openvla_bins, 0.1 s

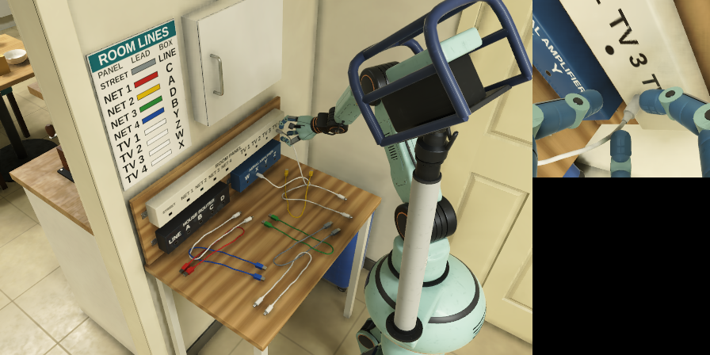R 72 -170 1710, -69 10 72, 28 -88 39, 34, tips 0 -25 146, 21 12 146, -22 12 146. Base. Camera 1200, -1 -76 -64

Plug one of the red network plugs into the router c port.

120 137 116 124 130 116 61 128 128 128 128 128 128 128 128 128 128 128 128
